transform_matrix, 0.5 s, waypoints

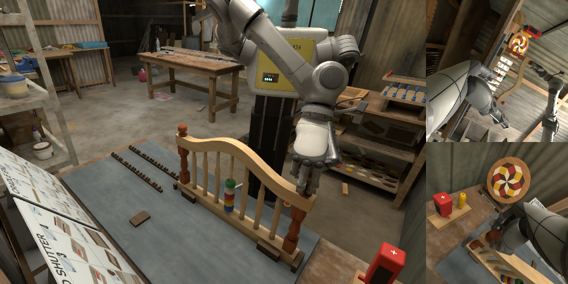R 706 48 1050, -10 3 -99, 96 -25 -11, 23, tips 15 31 134, 27 70 135, 5 69 135, -12 47 60. L 260 138 835, 32 -56 77, -84 22 50, 104, tips 9 10 133, 25 -112 135, 6 -113 135, -11 -113 131. Base. Camera 1168 -89 1395, -85 -17 -49, -20 98 2
right matrix: 0.251 0.963 -0.100 0.706 0.968 -0.248 0.033 0.048 0.007 -0.105 -0.994 1.050; gripper: 0.023; thumb: 0.015 0.031 0.134; index: 0.027 0.070 0.135; middle: 0.005 0.069 0.135; ring: -0.012 0.047 0.060
left matrix: 0.447 -0.837 0.315 0.260 0.801 0.218 -0.557 0.138 0.398 0.501 0.768 0.835; gripper: 0.104; thumb: 0.009 0.010 0.133; index: 0.025 -0.112 0.135; middle: 0.006 -0.113 0.135; ring: -0.011 -0.113 0.131
base: 0.000 0.000 0.000

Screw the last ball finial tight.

right matrix: 0.557 0.826 -0.089 0.707 0.831 -0.553 0.063 0.051 0.002 -0.109 -0.994 1.050; gripper: 0.008; thumb: 0.018 0.066 0.119; index: 0.023 0.053 0.129; middle: 0.007 0.055 0.128
left matrix: 0.447 -0.837 0.316 0.260 0.801 0.218 -0.557 0.139 0.398 0.502 0.768 0.834
